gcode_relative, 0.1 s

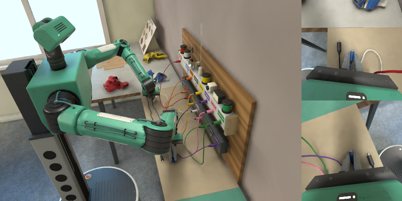R 513 -239 16, -9 -57 -82, -99 14 0, 12. L 499 350 16, 12 56 -82, 98 -21 0, 12. Base. Camera 378 -1018 913, 6 83 -56, 98 -15 -10

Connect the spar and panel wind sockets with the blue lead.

T1 G91 G1 X-0.3 Y-0.5 Z1.7 A0.0 B0.0 C0.0 S0.0
T2 G91 G1 X0.0 Y0.0 Z0.0 A0.0 B0.0 C0.0 S0.0
